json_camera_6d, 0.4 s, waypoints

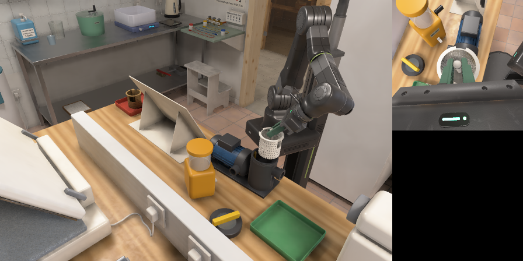R 264 5 1026, -56 47 69, 46 -52 72, 15. Base. Camera 854, 0 -82 -57
{"arm": {"position": [0.264, 0.005, 1.026], "rotation": [-0.692, -0.718, -0.075, 0.458, -0.517, 0.723], "gripper": 0.015}, "base": [0.000, 0.000, 0.000]}

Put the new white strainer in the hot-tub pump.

{"arm": {"position": [0.258, 0.064, 1.081], "rotation": [-0.645, -0.762, -0.061, 0.509, -0.488, 0.709], "gripper": 0.000}, "base": [0.000, 0.000, 0.000]}
